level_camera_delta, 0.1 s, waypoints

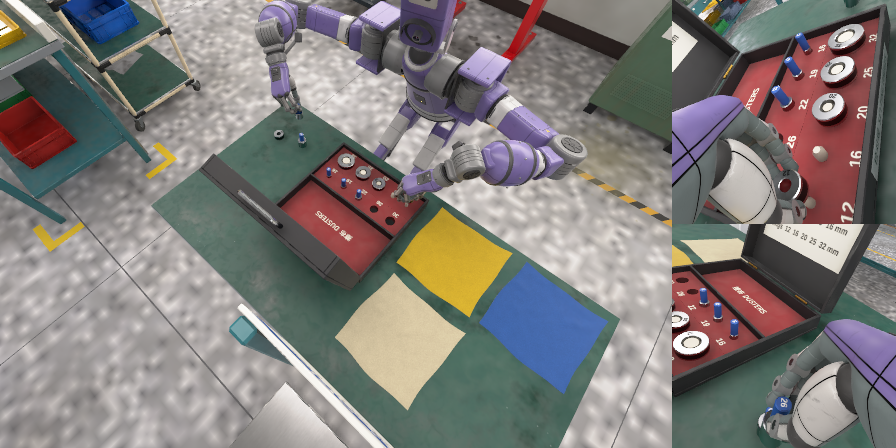R -134 777 827, 37 93 -6, -16 0 -99, 6, tips 15 35 124, 24 56 126, 6 57 125, -10 43 56. L 219 841 513, 0 100 0, 100 0 -3, 23, tips 16 -27 124, 24 -65 126, 6 -65 125, -10 -43 55. Base. Camera 919, -1 89 45, 100 1 0

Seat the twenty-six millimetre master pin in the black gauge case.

R500500500500500501494t503516495i498490496m500493497r500500500 L500510501500500500486t502483495i498510497m500506498r500501501 B500500500
